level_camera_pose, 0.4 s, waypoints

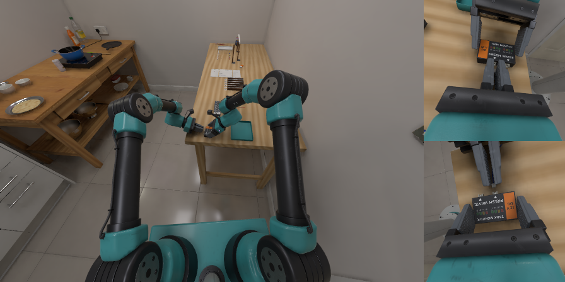R -12 670 623, -70 71 8, 12 0 99, 79. L -71 668 635, 92 38 -11, -12 0 -99, 7. Camera 695, 0 78 63, 100 0 0
R497667406430571508512500599079 L482667409592538489488500401007

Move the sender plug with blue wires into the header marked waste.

R497667406429570508511500599066 L481667404592538489489500401000
